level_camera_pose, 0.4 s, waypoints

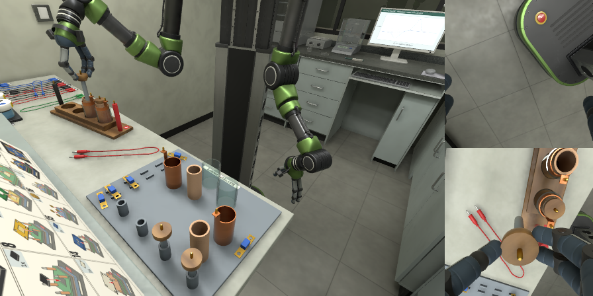R -461 244 765, 0 100 -2, 23 2 97, 29, tips 0 -24 145, 12 22 147, -12 23 147. L 308 663 712, -5 99 14, -41 -15 90, 126, tips 0 75 145, 12 -74 147, -12 -74 147. Base. Camera 1337, 3 56 83, 100 -6 0
R385561441500600498523502597029t500500500i500500500m500500500 L577666428495599514459485590126t500500500i500500500m500500500 B500500500

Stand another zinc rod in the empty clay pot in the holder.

R370562464500600499534500594015t500512496i500490497m500490497
